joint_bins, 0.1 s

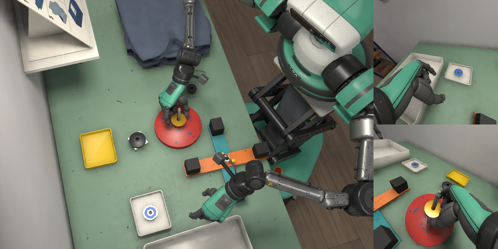R joints 87 65 -85 122 57 -47 72, 516 -115 71, -1 43 -90, 100 5 1, 36, tips 15 12 125, 15 82 126, 6 43 74, -10 40 66, -21 39 59. L joints 81 53 -61 103 52 -71 80, 635 190 153, 18 -38 -91, -90 -43 0, 40, tips 15 -9 125, 15 -85 126, 6 -43 74, -10 -40 66, -22 -39 60. Torso joints 189. Camera 879 400 1369, -26 -33 -91, -84 54 5

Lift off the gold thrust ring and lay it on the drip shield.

128 128 128 128 128 128 128 67 128 124 128 128 125 128 128 128 128 128 128 128 128 128 128 128 128 128 128 128 128 128 106 128 128 128 128 128 128 128 128 128 128 128 128 128 128 128 128
